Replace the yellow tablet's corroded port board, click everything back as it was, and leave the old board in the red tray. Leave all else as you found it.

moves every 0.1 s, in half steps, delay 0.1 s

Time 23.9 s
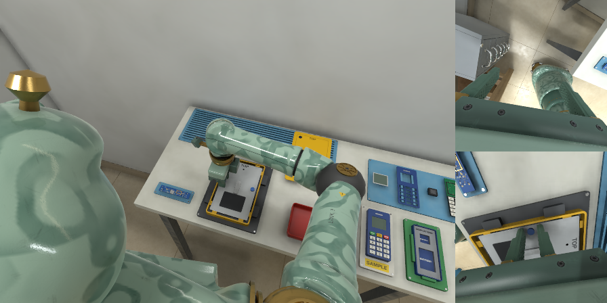C554 R493684354500600500532500595023e553622315 L389660347500600499599500486110e330598306

hold
hold
hold
hold
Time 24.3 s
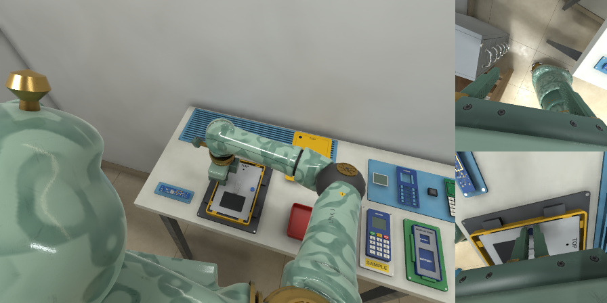C554 R493684354500600500531500595010e553621315 L389660347500600499599500486110e330598306

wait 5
R502492498
R502484498
R500472498
R504466500
R520476516
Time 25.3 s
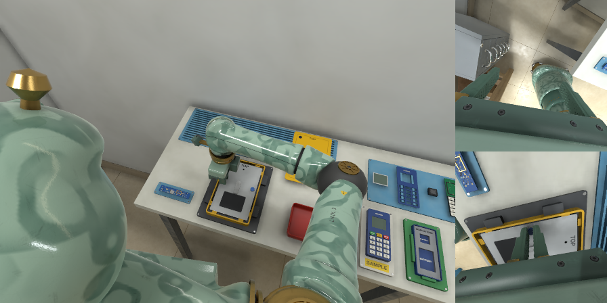C554 R493681354500600500532500595010e554620315 L389660347500600499599500486110e330597306

R538482535
R557488549
R570494559
R575498563
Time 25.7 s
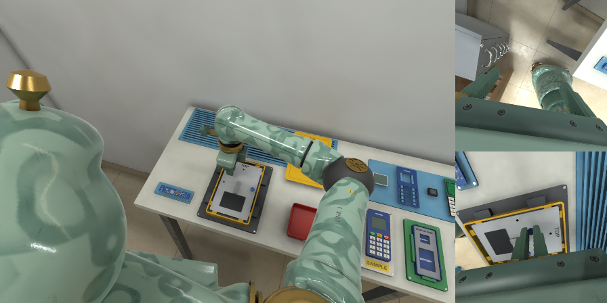C554 R501677360500600499531501595010e556617314 L389660347500600499599500486110e330598306

R575504563
R575510565
R569516561
R559524549
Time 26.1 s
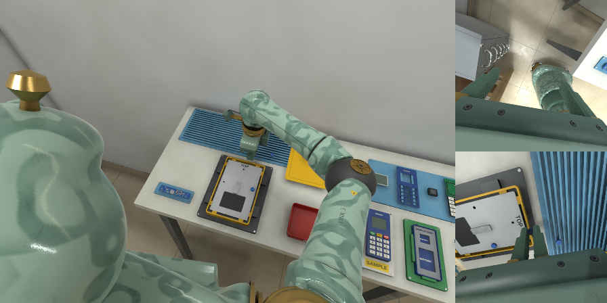C554 R517678374499600499532501595010e556617314 L389660347500600499599500486110e330598306

R542530535
R522526519
R507520507
R498516500
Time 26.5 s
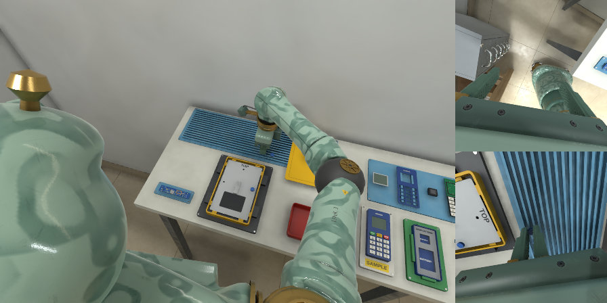C554 R526683383500600499532501595010e552619316 L389660347500600499599500486110e330598306

R498514500
hold
hold
hold
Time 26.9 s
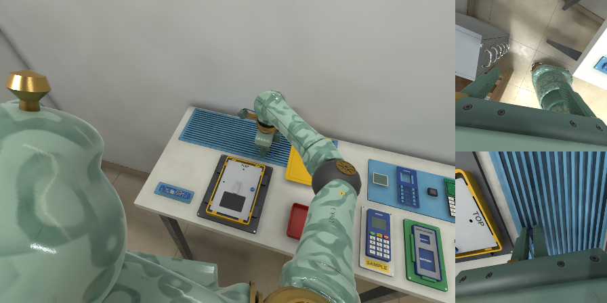C554 R526686383500600500532500595010e551621316 L389660347500600499599500486110e330597306

R500500498
R500500498500500500513
hold
hold
hold
